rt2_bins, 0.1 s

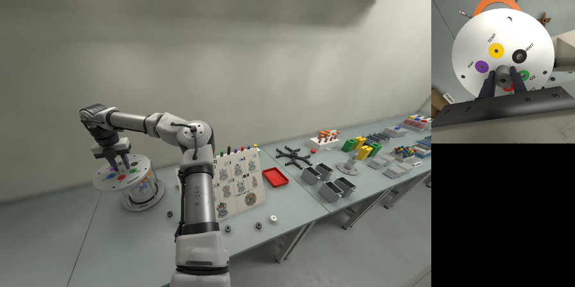R 797 182 287, -1 -1 -100, -5 -100 1, 31. Base. Camera 255 -30 698, 78 -28 -56, -34 -94 0

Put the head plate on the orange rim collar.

0 136 126 131 128 129 115 255 128 128 128
